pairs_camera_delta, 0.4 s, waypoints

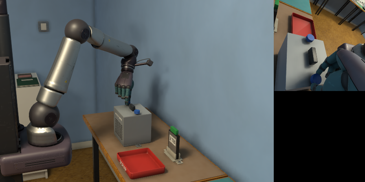R -43 48 1525, -1 96 29, -20 28 -94, 10, tips 15 29 124, 16 64 125, 7 44 73, -10 40 65, -21 39 59. Camera 1493, 1 -96 -29

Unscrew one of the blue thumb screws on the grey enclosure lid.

position x=+0 y=+0 z=+0 rotation rx=+0.0 ry=-8.7 rz=-2.4 grip=-10 thumb thumb_x=+4 thumb_y=+24 thumb_z=-8 index index_x=+3 index_y=-22 index_z=-9 middle middle_x=+0 middle_y=+0 middle_z=-4 ring ring_x=+0 ring_y=+0 ring_z=-4 little little_x=+1 little_y=+1 little_z=-4
